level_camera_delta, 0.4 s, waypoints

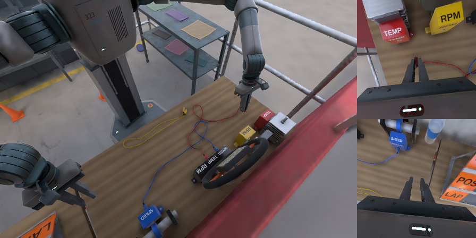R -319 582 57, 16 97 -17, -74 0 -68, 25. L 333 700 500, 12 98 -18, -84 0 -54, 11. Base. Camera 763, -2 85 53, 100 2 0

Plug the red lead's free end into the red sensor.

R499500500500501500500 L562510489499491499489 B500500500
